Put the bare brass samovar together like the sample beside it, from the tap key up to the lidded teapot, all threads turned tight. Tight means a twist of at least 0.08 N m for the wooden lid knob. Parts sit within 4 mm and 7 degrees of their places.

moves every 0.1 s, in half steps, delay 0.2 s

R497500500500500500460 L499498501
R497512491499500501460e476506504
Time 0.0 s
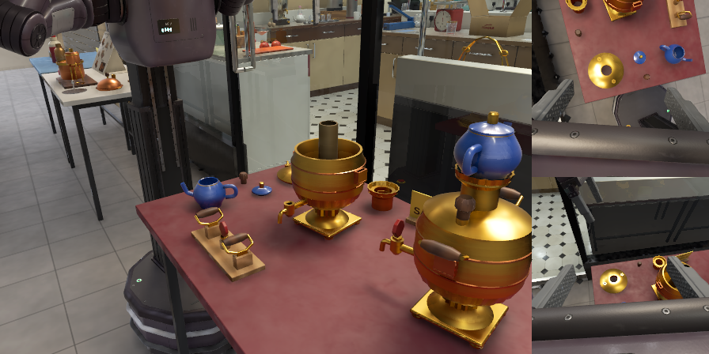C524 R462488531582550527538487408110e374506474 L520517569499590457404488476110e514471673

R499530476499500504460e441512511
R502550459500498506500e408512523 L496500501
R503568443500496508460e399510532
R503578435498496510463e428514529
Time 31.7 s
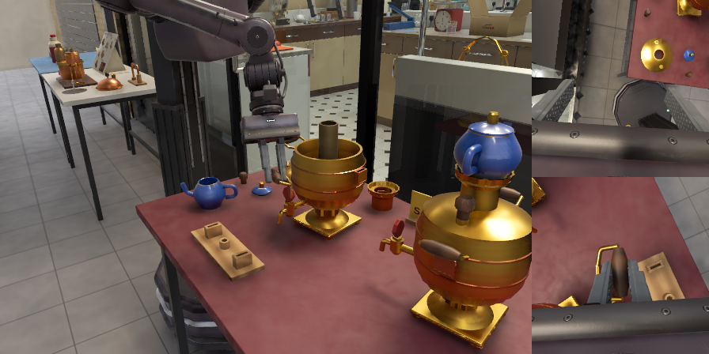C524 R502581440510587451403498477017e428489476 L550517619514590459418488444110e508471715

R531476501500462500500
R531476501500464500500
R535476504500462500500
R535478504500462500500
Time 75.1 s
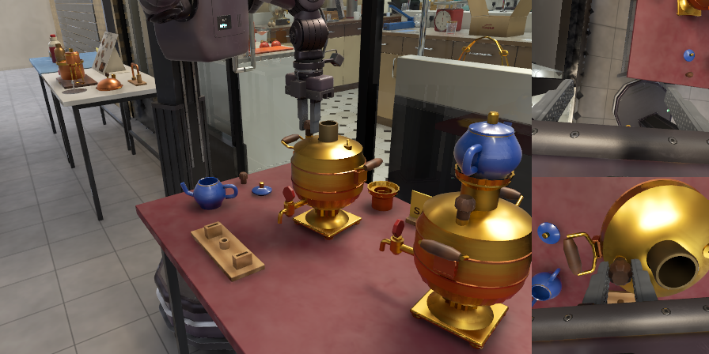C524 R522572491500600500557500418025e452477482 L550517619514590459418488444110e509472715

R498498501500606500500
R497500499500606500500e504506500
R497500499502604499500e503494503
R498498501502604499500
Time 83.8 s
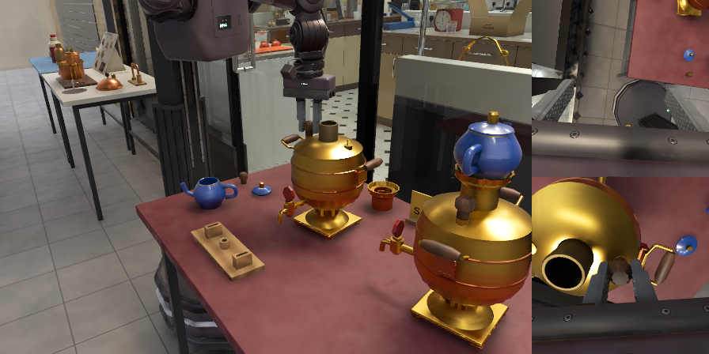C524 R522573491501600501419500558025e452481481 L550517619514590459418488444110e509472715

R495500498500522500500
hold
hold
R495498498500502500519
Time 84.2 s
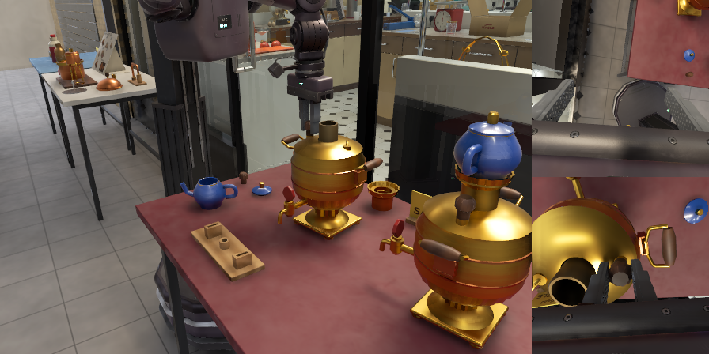C524 R523573491501600501445500583025e452482481 L550517619514590459418487444110e509472715

hold
hold
hold
hold
R499498494
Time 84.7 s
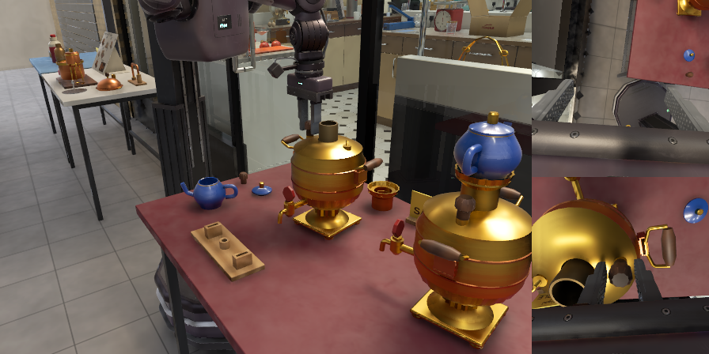C524 R522573491501600501445500584032e451482481 L550517619514590459418488444110e509472715

hold
hold
hold
R499482494e502482505
R498462496e500464509
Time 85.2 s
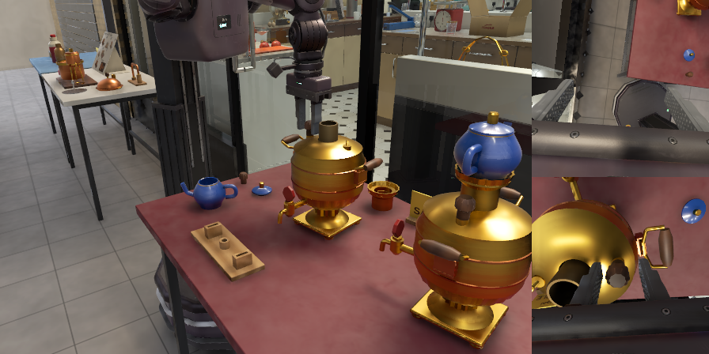C524 R522573492501600501445499584043e451482481 L550517619514590459418487444110e509472715

R491444510499496498500e491458509
R478442529500494500500e484456509
R461468559500488500500e480470504
R448500580498482501500
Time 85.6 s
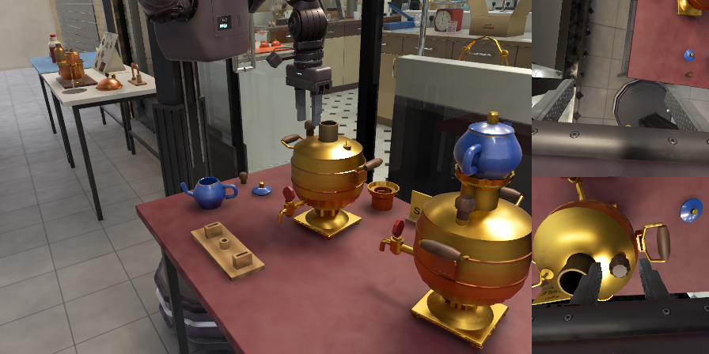C524 R522566492501600501445500583044e450476482 L550517619514590459418488444110e509472715

R444526586500480500500
R443540584501480502500
R445550577501480502500
R445556573500480500500e512518497
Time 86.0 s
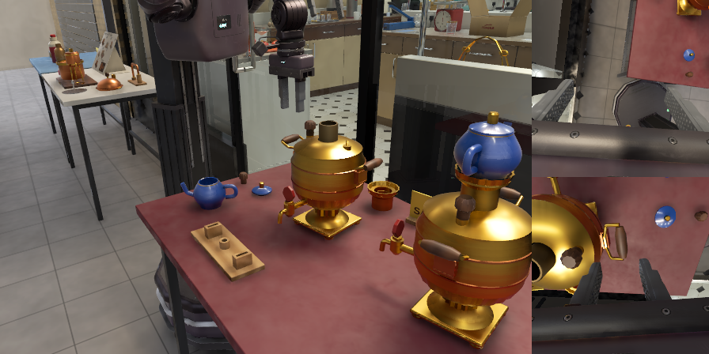C524 R512564508501600500435501576044e445473481 L550517619514590459418488444110e509472715

R445562568500480500500e518528496
R444568566500480500500
R444572562502480499500
R446574557502478499500
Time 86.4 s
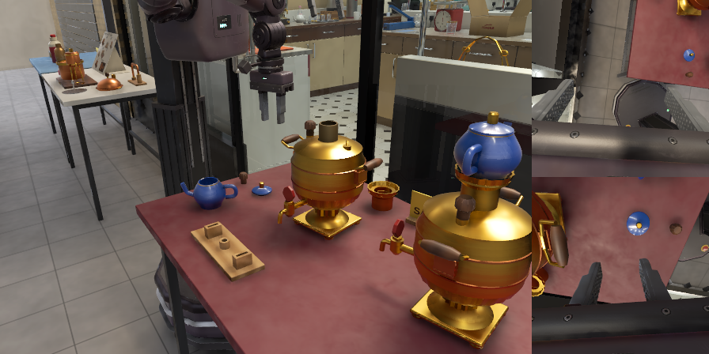C524 R500577524500600500424500565044e448478481 L550517619514590459418488444110e509472715

R447576552500480500500
R448580550500480500500
R449582547500480500500e530578504
R451582542500480500500e517590508
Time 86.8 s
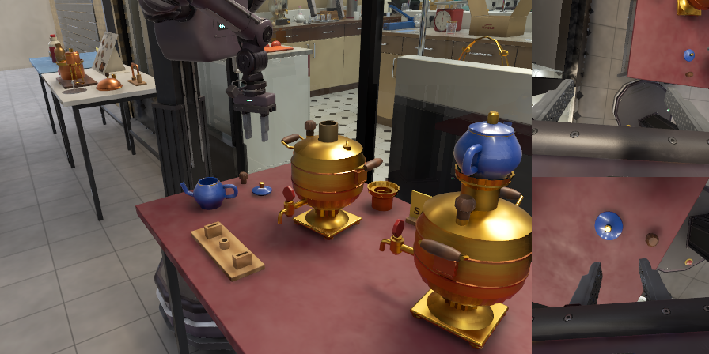C524 R488594537500600500415500553044e455488481 L550517619514590459418488444110e509472715

R461568530500484500500e508570508 Le497494499
R473550518500488500500e497554503
R484530509e490538502
R493516503500498500500e488524497
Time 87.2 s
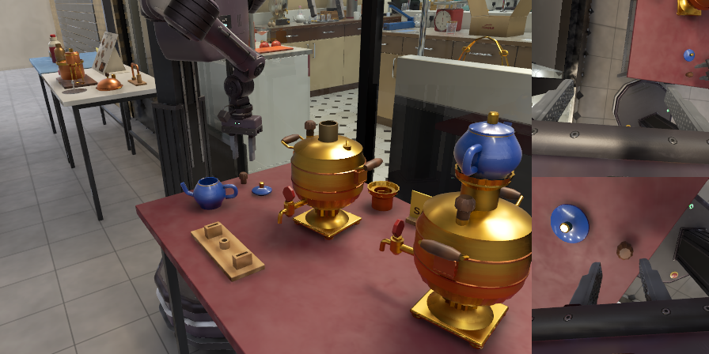C524 R478611546500600500408500540044e461505483 L550517619514590459418488444110e509471715

R496506502e494508496
hold
hold
hold
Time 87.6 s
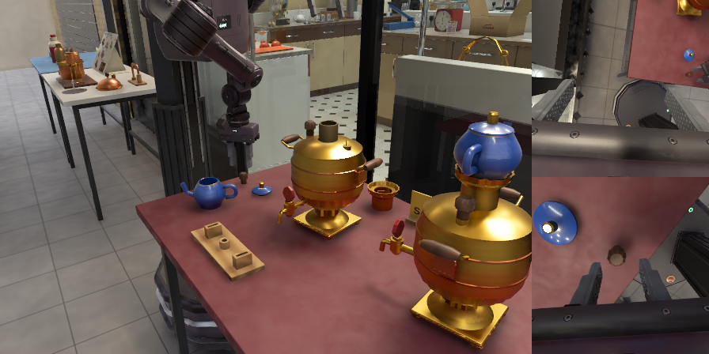C524 R476616547500600500407500537044e459511484 L550517619514590459418488444110e509471715

R503508497
R506520493499498498500
R504530494
R499532498
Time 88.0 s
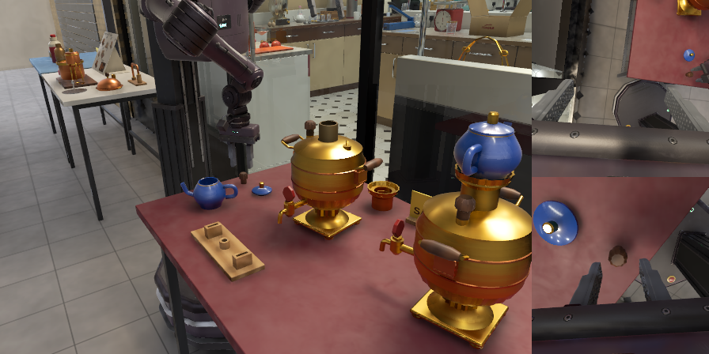C524 R477617547500600500407500537044e459511484 L550517619514590459418488444110e509471715

R498534501e494528505
R500530500500502500460e483532501
R497520499500502500460
R497512499500500500460
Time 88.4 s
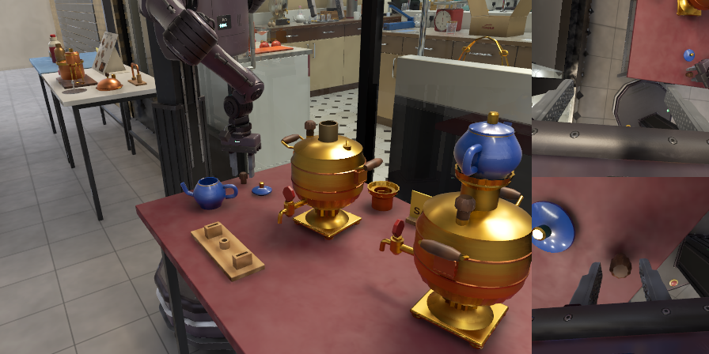C524 R477625547500600500407500536044e458516484 L550517619514590459418488444110e509471715

hold
R498500501502500499463
hold
hold
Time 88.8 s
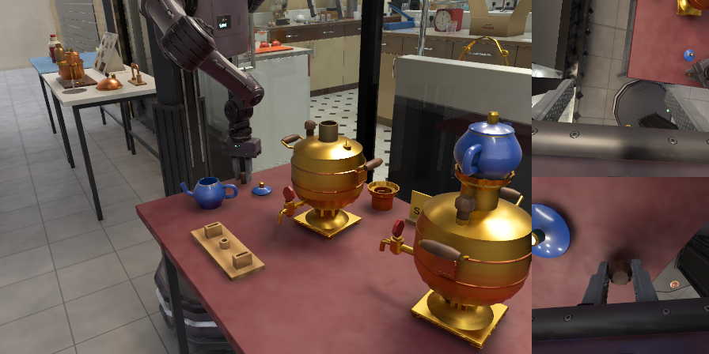C524 R477627547500600500407500536026e457519485 L550517619514590459418488444110e509471715

hold
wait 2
R500486500
R502468499500498500500
R515438494500492500500
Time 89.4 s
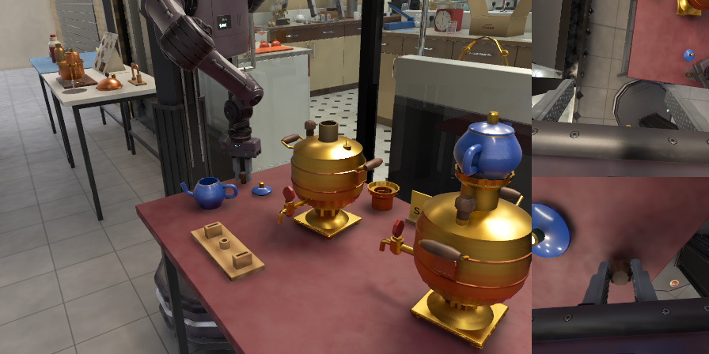C524 R477627547500600500407500536025e456519485 L550517619514590459418488444110e509471715

R531414486500482500500
R543404479498472501500
R547406473498466501500e507432490
R547408468500464500500e498430495
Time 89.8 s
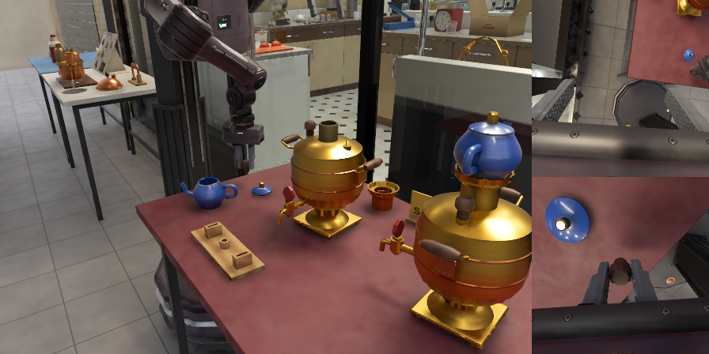C524 R480617546501600501405500532025e456511482 L550517619514590459418488444110e509471715

R547410464500462500500e488436492
R547412457500462500500e482434493
R547416453500464500500e485422500
R547420448500464500500e485418506
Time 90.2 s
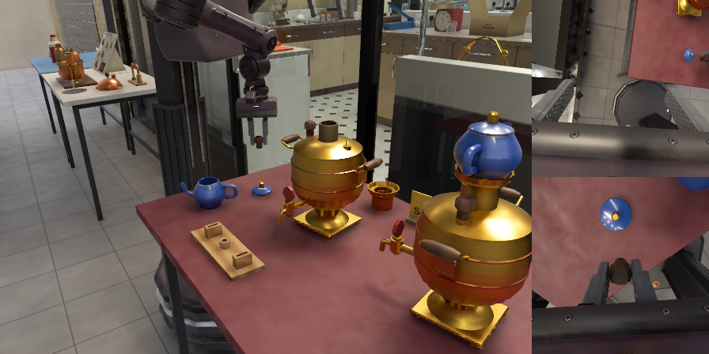C524 R492594538500600500400500502025e455497481 L550517619514590459418487444110e509471715

R547422444500462500500e482428508
R548424439500462500500e482442508
R546430436500464500500e486440513
R547434429500464500500e494448516
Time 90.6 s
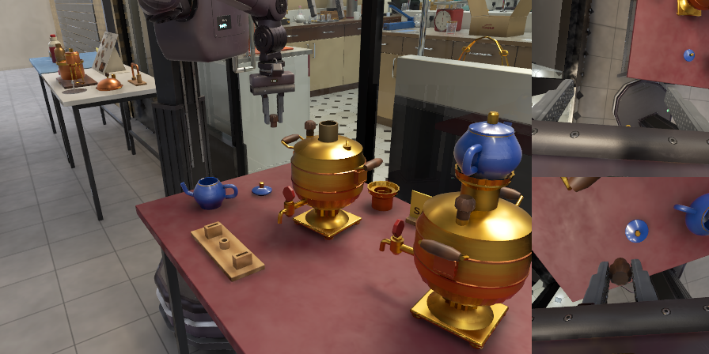C524 R503575527500600501404500474025e451480481 L550517619514590459418488444110e509471715

R547440424500462500500e499466513
R548448422500462500500e508476512
R549456417497462499500e518478516
R551466414497462499500
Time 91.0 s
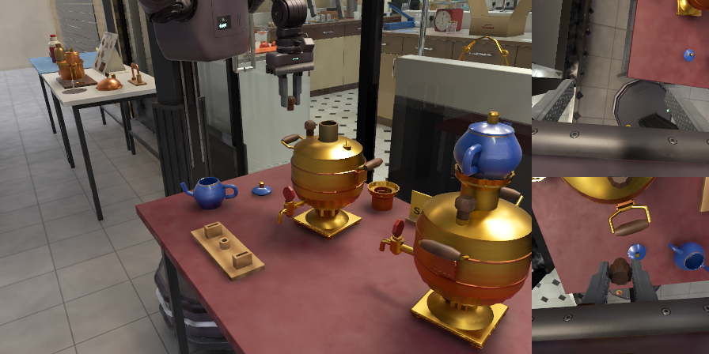C524 R514561511500600501415500448025e448469484 L550517619514590459418488444110e509471715

R552476411500462500500
R554490410500462500500
R555508412499462498500
R553530417497464499500
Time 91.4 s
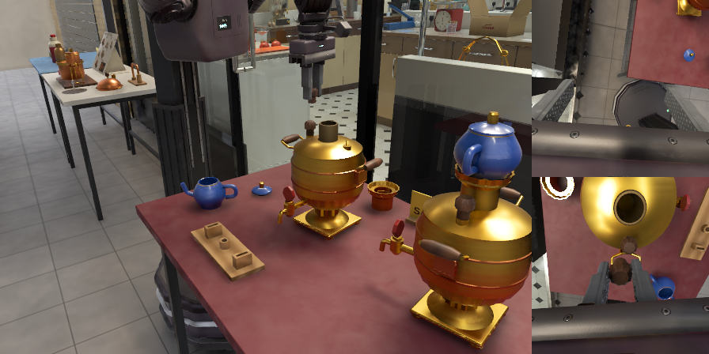C524 R526553492499600501433500425025e454465488 L550517619514590459418488444110e509472715

R549548428497464499500
R534554452499470498500
R517550475499478498500
R504534489500486500500e521534502
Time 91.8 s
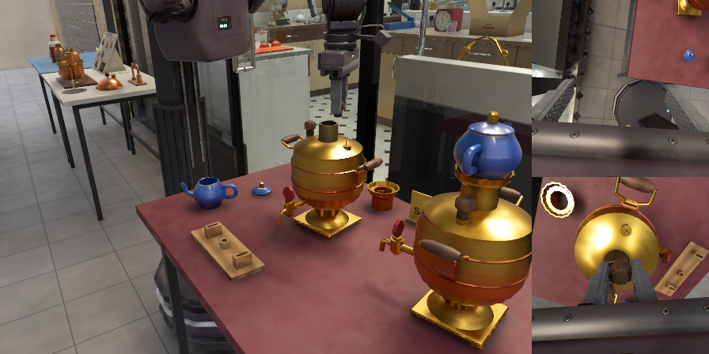C524 R538559474499600501457500410025e468470493 L550517619514590459418488444110e508472715

R497518497500494500500e512528497
R496508502
hold
hold
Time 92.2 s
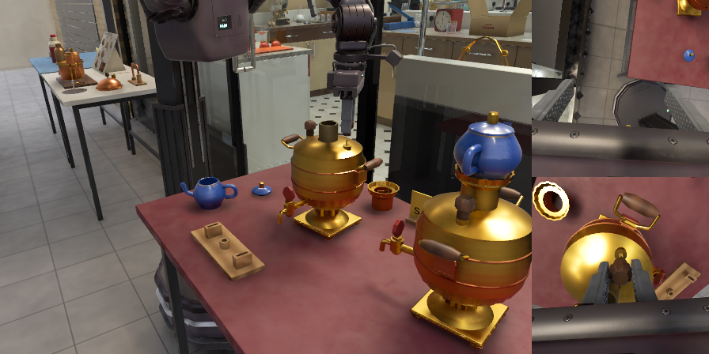C524 R541566470499600501467500405025e472476493 L550517619514590459418488444110e508472715

hold
R497500499499500498500
R499502498
R499504498499500498500
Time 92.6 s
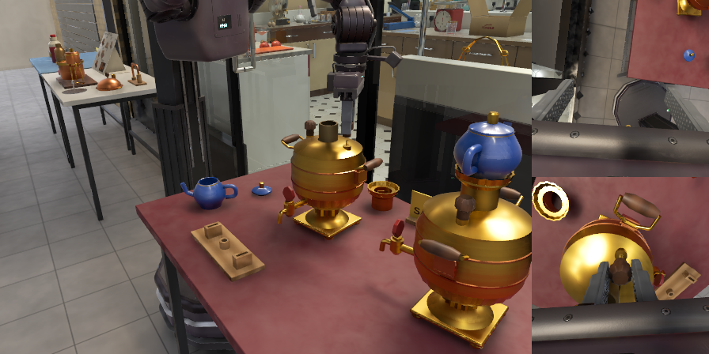C524 R541567470499600501467500405025e472476493 L550517619514590459418488444110e509472715

R498508501
R498512501
R497516499
R496514500
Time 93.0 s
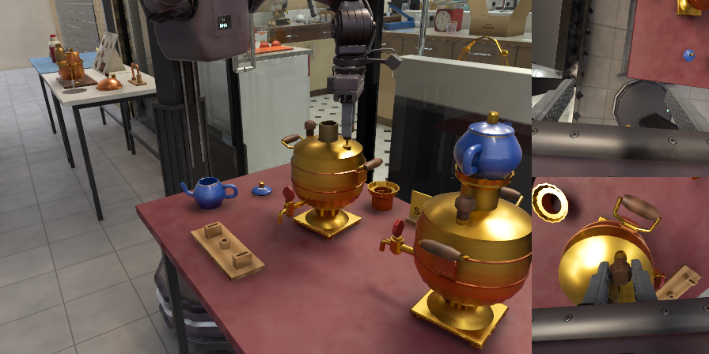C524 R541569470500600500467500405025e472477492 L550517619514590459418488444110e509472715

R496510502
hold
R498500501
hold
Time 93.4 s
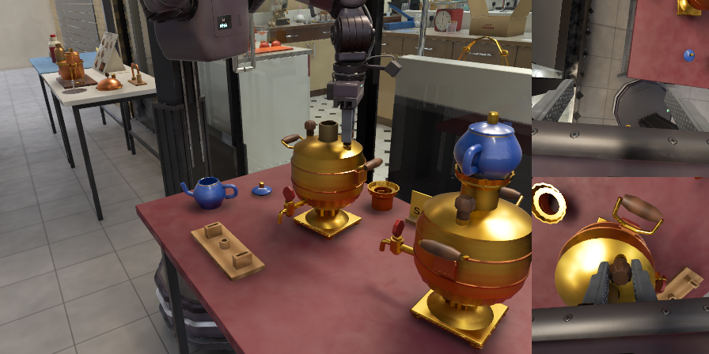C524 R541571470500600500467500405025e472479492 L550517619514590459418488444110e509472715

hold
R496500502500546500500
R496500502500592500500
R497500499500606500500
R497500499500608500500
